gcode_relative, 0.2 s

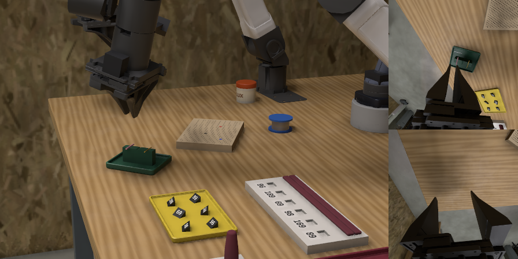R 397 -295 115, -1 2 -100, -2 100 2, 75. L 478 7 88, 15 -22 -96, -67 69 -26, 12. Camera 754 938 373, -36 -88 -31, -93 38 0

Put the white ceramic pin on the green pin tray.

T2 G91 G1 X-2.5 Y2.8 Z34.1 A-2.5 B-2.6 C0.1 S12.3
